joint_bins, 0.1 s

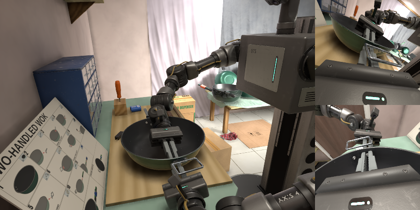R joints 75 1 -100 63 -8 25 -113, 576 220 85, -4 96 -29, 100 6 7, 8. L joints 62 49 -93 66 5 73 -101, 574 250 72, -2 -100 1, -97 2 23, 7. Torso joints 600. Base. Camera 701 727 475, -15 -92 -36, -98 18 -5

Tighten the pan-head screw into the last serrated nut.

124 128 140 126 115 127 160 0 128 128 128 128 128 128 128 0 128 128 128 128
